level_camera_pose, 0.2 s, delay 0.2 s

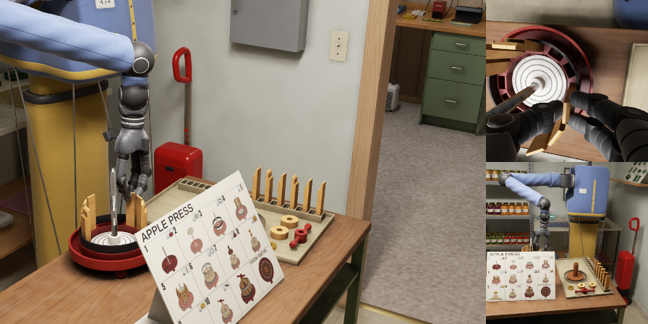R -264 783 1692, -3 99 -11, 44 11 89, 4, tips 0 -14 176, 15 12 177, -15 12 178. Camera 948, 2 37 93, 100 -5 0
R434696673497599489544511589004t500500500i500500500m500500500

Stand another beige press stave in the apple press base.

R434696673497599489544511589013t500497500i500505500m500505500
